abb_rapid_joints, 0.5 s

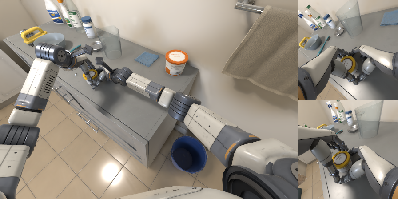R joints 57 -3 -63 51 -142 27 -102, 598 180 19, 7 80 -59, 99 -10 -1, 94, tips 15 -8 124, 23 101 125, 7 101 125, -10 40 66, -22 39 59. L joints 52 29 -32 79 38 -77 27, 596 190 52, 1 -14 -99, -100 -5 0, 94, tips 15 8 124, 21 -101 126, 4 -101 126, -12 -102 122, -28 -101 104. Torso joints 536. Camera 111 -12 467, 57 -10 -82, -17 -99 0
T_ROB_R: MoveAbsJ [56.6,-3.2,-63.1,50.7,-142.5,27.0,-102.4], vmax, fine, tool0;
T_ROB_R: g_MoveTo 93.7;
T_ROB_R: Set_thumb [15.1,-7.7,124.1];
T_ROB_R: Set_index [23.4,100.6,125.2];
T_ROB_R: Set_middle [6.7,101.3,125.3];
T_ROB_R: Set_ring [-10.2,39.9,65.9];
T_ROB_R: Set_little [-21.6,39.4,59.1];
T_ROB_L: MoveAbsJ [51.8,29.5,-31.7,79.1,37.8,-76.9,27.3], vmax, fine, tool0;
T_ROB_L: g_MoveTo 94.3;
T_ROB_L: Set_thumb [15.2,8.4,124.0];
T_ROB_L: Set_index [20.8,-101.2,125.7];
T_ROB_L: Set_middle [4.0,-100.6,125.5];
T_ROB_L: Set_ring [-12.5,-101.8,121.5];
T_ROB_L: Set_little [-28.1,-101.2,104.0];
Set_torso [536.1];

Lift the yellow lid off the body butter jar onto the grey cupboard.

T_ROB_R: MoveAbsJ [60.3,-6.7,-67.9,43.6,-138.4,23.7,-101.5], vmax, fine, tool0;
T_ROB_R: g_MoveTo 93.5;
T_ROB_R: Set_thumb [15.2,-7.2,123.9];
T_ROB_R: Set_index [23.6,101.2,125.1];
T_ROB_R: Set_middle [6.5,101.4,125.4];
T_ROB_R: Set_ring [-10.3,40.0,65.9];
T_ROB_R: Set_little [-20.8,38.6,59.8];
T_ROB_L: MoveAbsJ [53.1,29.8,-31.1,75.2,39.1,-75.4,24.2], vmax, fine, tool0;
T_ROB_L: g_MoveTo 93.9;
T_ROB_L: Set_thumb [15.1,8.4,124.9];
T_ROB_L: Set_index [20.8,-101.4,126.0];
T_ROB_L: Set_middle [4.1,-100.8,125.5];
T_ROB_L: Set_ring [-12.5,-101.9,121.6];
T_ROB_L: Set_little [-28.1,-101.3,104.2];
